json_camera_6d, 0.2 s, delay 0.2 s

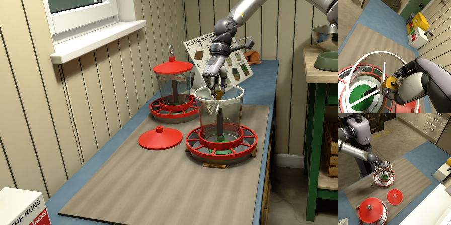R 156 -62 1026, 24 92 32, -72 39 -57, 12, tips 13 23 104, 12 57 105, 6 38 52, -8 36 47. Base. Camera 569, -10 -92 -39
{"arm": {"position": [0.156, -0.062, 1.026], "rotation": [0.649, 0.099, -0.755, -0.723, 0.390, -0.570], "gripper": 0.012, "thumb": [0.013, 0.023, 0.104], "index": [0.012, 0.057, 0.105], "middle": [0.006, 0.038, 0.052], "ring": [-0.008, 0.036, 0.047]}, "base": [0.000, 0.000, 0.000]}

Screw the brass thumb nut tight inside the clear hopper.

{"arm": {"position": [0.155, -0.061, 1.027], "rotation": [0.669, 0.099, -0.737, -0.707, 0.392, -0.589], "gripper": 0.015, "thumb": [0.013, 0.020, 0.104], "index": [0.012, 0.059, 0.105], "middle": [0.006, 0.038, 0.052], "ring": [-0.008, 0.036, 0.047]}, "base": [0.000, 0.000, 0.000]}
